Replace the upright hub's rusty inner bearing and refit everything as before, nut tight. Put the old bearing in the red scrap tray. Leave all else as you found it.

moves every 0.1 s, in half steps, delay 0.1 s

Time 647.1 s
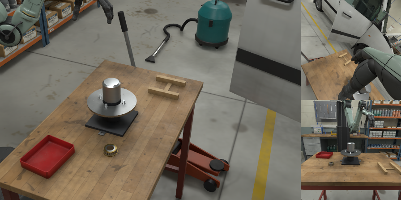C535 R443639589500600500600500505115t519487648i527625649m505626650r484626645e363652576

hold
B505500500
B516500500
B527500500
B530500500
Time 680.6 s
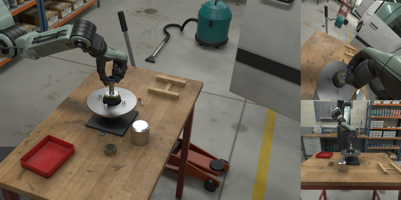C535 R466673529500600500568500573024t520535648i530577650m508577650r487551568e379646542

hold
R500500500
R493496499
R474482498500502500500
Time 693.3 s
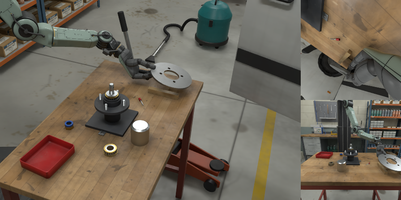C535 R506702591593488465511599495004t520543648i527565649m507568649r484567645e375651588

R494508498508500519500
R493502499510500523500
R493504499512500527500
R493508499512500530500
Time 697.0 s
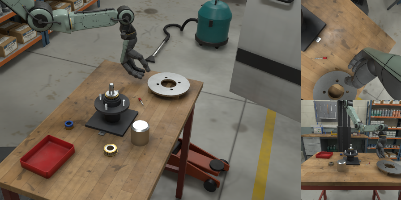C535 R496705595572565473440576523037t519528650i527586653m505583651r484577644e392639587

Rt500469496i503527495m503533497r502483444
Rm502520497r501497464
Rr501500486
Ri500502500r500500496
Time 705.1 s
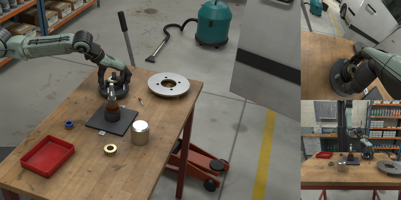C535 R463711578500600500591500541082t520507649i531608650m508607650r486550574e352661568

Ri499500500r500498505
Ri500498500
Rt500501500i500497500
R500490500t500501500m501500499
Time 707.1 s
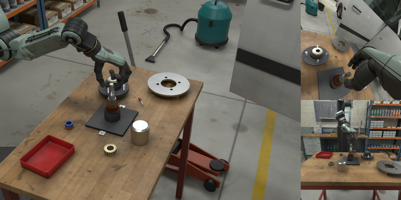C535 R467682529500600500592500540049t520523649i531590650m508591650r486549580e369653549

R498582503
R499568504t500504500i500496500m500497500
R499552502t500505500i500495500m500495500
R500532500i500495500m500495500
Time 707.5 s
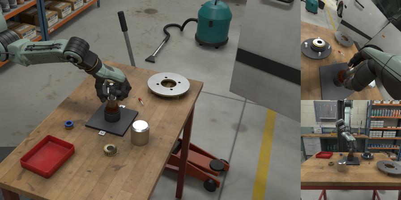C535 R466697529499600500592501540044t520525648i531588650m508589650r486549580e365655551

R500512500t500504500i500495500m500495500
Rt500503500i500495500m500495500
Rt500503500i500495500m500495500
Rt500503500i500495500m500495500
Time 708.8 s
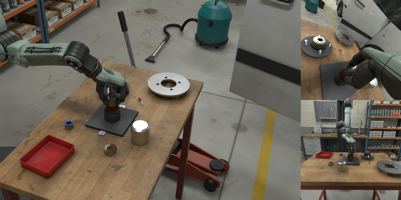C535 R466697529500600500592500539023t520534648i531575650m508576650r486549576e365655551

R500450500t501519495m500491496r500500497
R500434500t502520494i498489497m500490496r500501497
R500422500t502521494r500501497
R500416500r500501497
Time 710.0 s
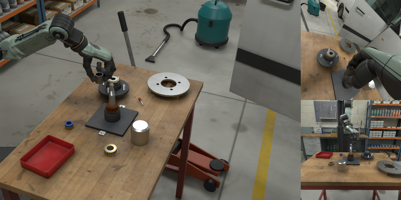C535 R450684544500600499592500539023t520534648i531575650m508576650r486551567e352660560

R442574539
R445578536
R450582529
R460580522
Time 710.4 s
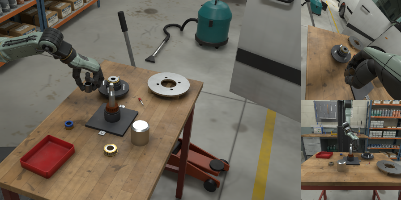C535 R438701552500600500592500539023t520534648i531575650m508576650r486551567e335664567

R477574513
R491562505
R496546502
R498528499t501511497i499494498m500495498
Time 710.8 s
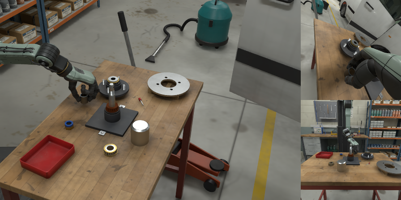C535 R435715554500600500592500539023t520534648i531575650m508576650r486551567e330664569

R498512499t499500500i500499500m500499500
R500502500t500499500i500501500m500501500
hold
Rt501500500i500501500m500501500
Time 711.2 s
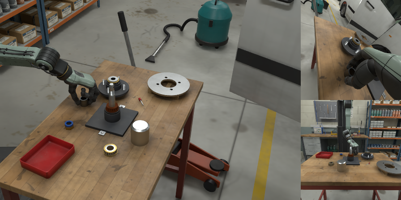C535 R435717554500600500592500539027t519531649i531577650m508577650r486551567e329664570

Ri500502500m500501500
R500500500t500496500i500506500m500506500r500500501
Rt500491500i500511500m500510500r500498506
Rt500488500i500512500m500512500r500499506
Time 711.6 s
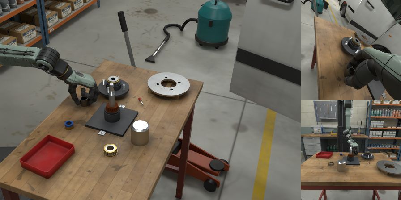C535 R435717554500600500592500539036t520528649i531583650m508583650r486551569e329664570

Rt500493500r500499506
R502500501t500498500r500499506
Rr500499506
hold
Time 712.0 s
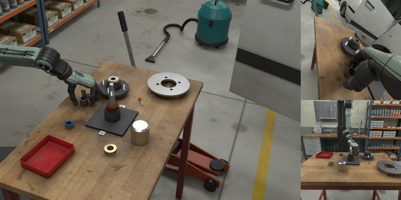C535 R435717554500600500592500539051t520521649i531591650m508591650r486549577e330664569

hold
R500482500
R501462498500502500500t500499500i500501500m500501500
R502442497500508500500t500495500i500505500m500505500
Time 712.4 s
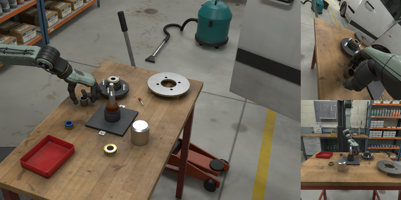C535 R435713554500600500592500539051t520521649i531591650m508591650r486549579e330664569

R504426495500516500500t500492500i500508500m500508500
R512422491500534500500
R518424486500552500500
R525428481500562500500
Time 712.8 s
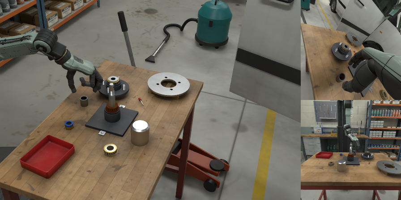C535 R437696552500600500599500515066t520514649i531598650m508599650r486549579e330664569

R531430476500564500500
R536432473500564500500
R542432469500566500500
R547438465500568500500
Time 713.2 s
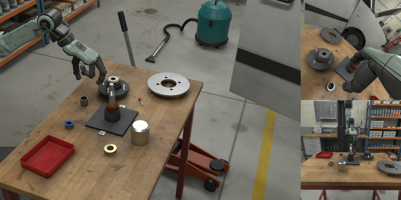C535 R445681546500600500594500465066t520514649i531599650m508599650r486549579e340663568

R551444461500568500500
R556452457499568502500
R561464454499568502500
R562488452499564502500
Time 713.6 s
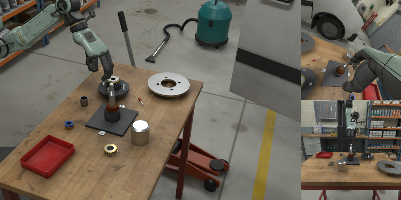C535 R457671536500600501564500423066t520514649i531599650m508599650r486549579e361658566

R562516452499556502500
R545548464499536502500
R523574480498514499500
R508586493498502499500
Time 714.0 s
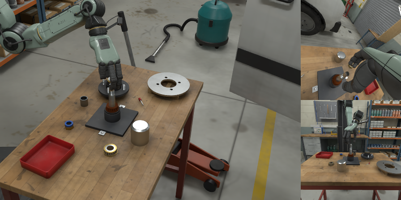C535 R467679529500600500539500408066t520514649i531599650m508599650r486549579e372654565

R498588499
R497586500
R500582500t500503500i500499500m500499500
R500566500t500506500i500496500m500496500
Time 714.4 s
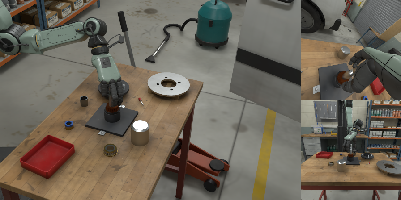C535 R467697529500600500539500408066t520514649i531599650m508599650r486549579e367656565

R497548500t500507500i500495500m500495500
R497526500i500495500m500495500
R497510500t500504500i500495500m500495500
Rt500503500i500495500m500495500
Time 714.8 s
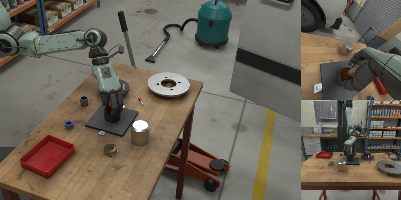C535 R467704529500600500539500408053t520520649i531593650m508593650r486549579e366656566

R500502500t500498500i500495500m500495500
Ri500494500m500495500
Ri500494500m500495500
Rt500499500i500494500m500495500
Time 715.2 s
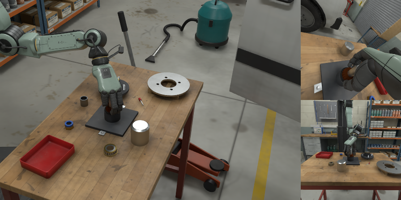C535 R467704529500600500540500408048t520519649i531586650m508586650r486549579e366656566

Ri500494500m500495500
Ri500494500m500495500
Rt500502500i499499500m500499500
Rt500510499i499496499m500496498r500500499
Rt501520497i498491497m500492497r500500496
Rt502529494i498486496m500487495
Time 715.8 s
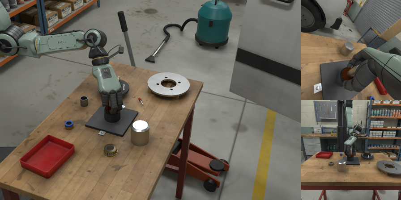C535 R467704529500600500540500408042t520521649i531582650m508582650r486549579e366656565

Ri498486496r500500496
Rt502529494i498484496m500485495r500500497
R500490500t502529493r500500497
R500478500r500501497
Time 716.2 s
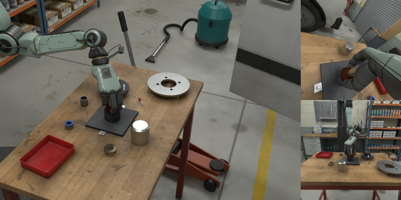C535 R467704529500600500540500408040t520522649i531581650m508581650r486549574e366656565

R500456500t502528493m499486495r500501497
R500436500t501520496i498488497m499490497r500501497
R500422500t502522495i498487496m499489496r500501497
R500414500t502526495i498486496m500487496r500501497
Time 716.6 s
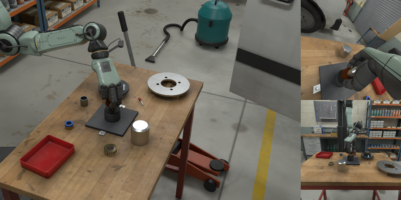C535 R467693529500600500540500408040t520522649i531581650m508581650r486550570e368655565

R500410500t502529494i498484496m500486495r500501498
R500408500t502529493r500501499
R483424482502504501500
R461446455502506501500i498485495
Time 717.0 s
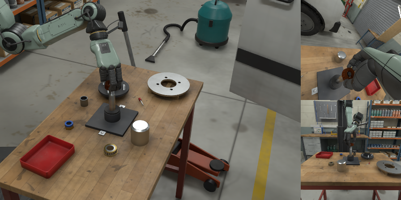C535 R467674528501600500539500408040t519522649i531580650m508581650r486551567e373653564

R443476433500508500500
R432504422499512502500
R429524422499514502500
R432530425500514500500
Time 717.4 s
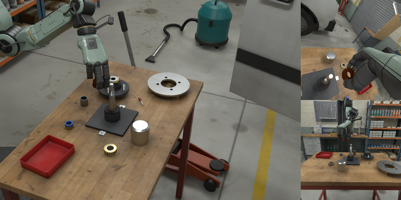C535 R453671513500600500532500405039t519522649i532580650m508581650r486552567e366656559

R433534426500512500500
R433538423499512502500
R435542424499514502500
R435546427499514502500
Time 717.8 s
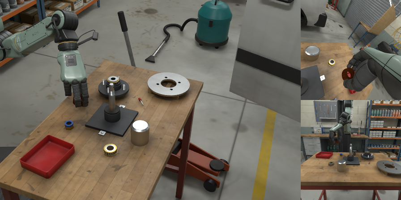C535 R440677499500600501524501403039t519522649i532580650m508581650r486552567e358658557

R435550430497514500500
R437552431498514499500
R442560435500514500500
R447568438499512502500
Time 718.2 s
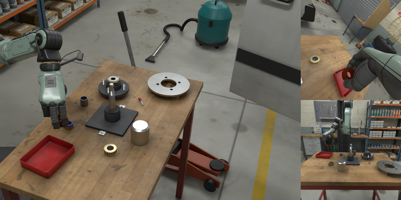C535 R424690481500600501512501401039t519522649i532580650m508581650r486552567e348661556

R458572453497508500500
R470572470
R485550486
R495520496
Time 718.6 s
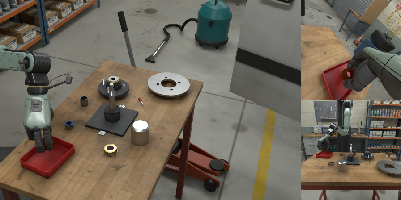C535 R416706471500600501508501400039t519522649i532580650m508581650r486552567e344661556

hold
hold
hold
R503524500
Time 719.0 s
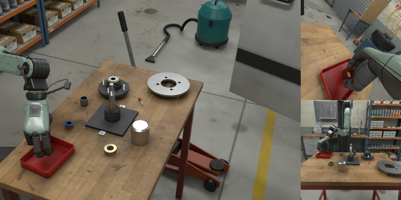C535 R416707471500600500508500400039t519522649i532580650m508581650r486552567e344662556

R503548500t504529493
R503548500
R501534498t503522495i498489497m500490496
R500520500500500500500t500508499i499496499m500496499
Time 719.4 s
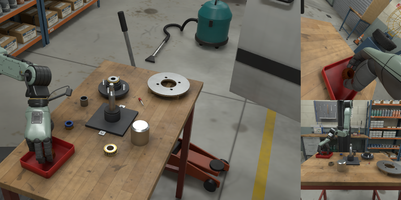C535 R417715471500600500508500400039t520522649i532580650m508581650r486552567e344662556

Rt499500500i500501500m500501500
Rt499500500
Rt499500500i500501500m500501500
R500502500t499500500m500501500
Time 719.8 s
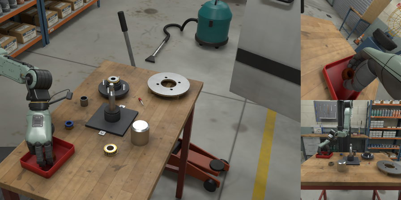C535 R416717471500600500508500400043t520520649i532582650m508582650r486552567e344662556

Rt500498500i500503500m500503500
Rt500495500i500509500m500509500r500499503
Rt500493499i499514499m500513499r500499506
Rt500497499i499514499m500510499r500499506
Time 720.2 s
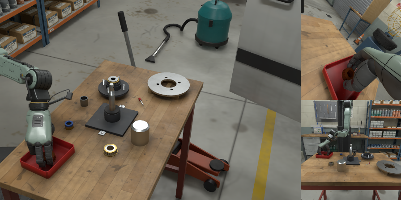C535 R416717471500600500508500400052t519517649i532587650m508588650r486551569e344662556

Rt500501500i499509499m500505500r500499507
R500496500t500504500i499500500m500499500r500499506
R500480500t500504501i500496501r500498505
R503462500t500499500i500500501m500502500
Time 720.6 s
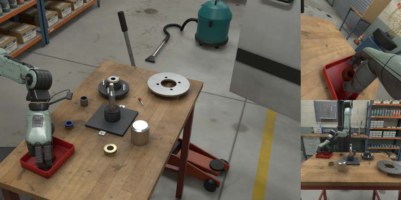C535 R416717471500600500508500400062t519516648i531598649m508595650r486550577e344662556

R512438501t500496500i500503500m500504500
R525422507
R556436516
R585460520502502501500
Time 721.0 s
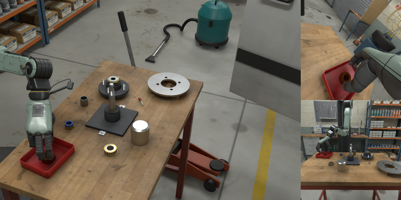C535 R420703472500600500507500400065t519514649i530598650m508598650r486548579e349660554

R603480524
R606492526500502500500
R603504527
R602512526
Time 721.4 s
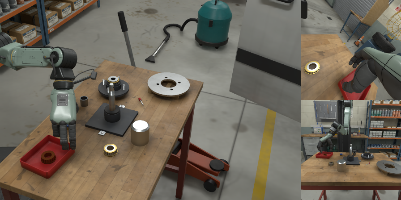C535 R443699478499600500506500400066t519514649i530599650m508598649r486548579e365654550

R600522524
R594532525
R574548519
R547554511
